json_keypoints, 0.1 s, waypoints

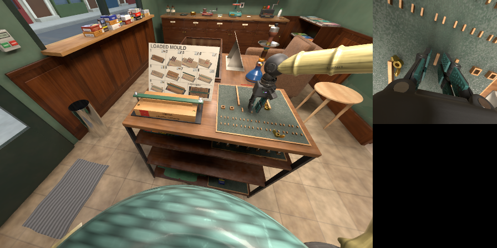R 704 -294 40, 1 -1 -100, 5 100 -1, 26. Camera 128 10 492, 66 9 -74, 13 -99 0
{"arm": {"points": [702.8, -293.4, 159.8, 702.7, -317.2, 40.0, 705.1, -271.3, 39.7]}}

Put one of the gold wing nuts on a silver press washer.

{"arm": {"points": [713.3, -317.4, 185.9, 712.0, -347.9, 66.0, 715.7, -288.1, 65.7]}}
